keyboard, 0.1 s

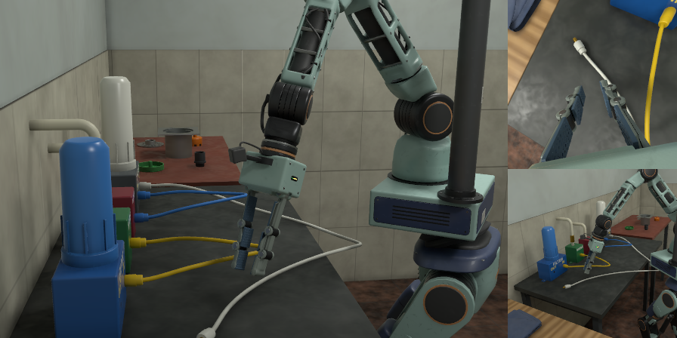R -4 403 1027, -25 92 -30, -76 1 66, 32. Base. Camera 1345, 0 23 97, 100 -1 0

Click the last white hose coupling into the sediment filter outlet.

> a13 f4 s17 k1 j1
